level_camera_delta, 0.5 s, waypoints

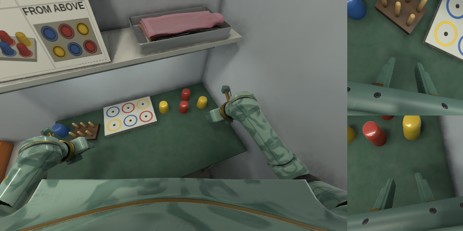R 186 503 311, -14 91 40, 94 -1 35, 40. L -372 524 163, -13 93 36, 87 -7 49, 40. Base. Head 0 58. Camera 633, 0 85 53, 100 0 0

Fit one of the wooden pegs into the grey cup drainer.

R500526500 L499526500 B500500500
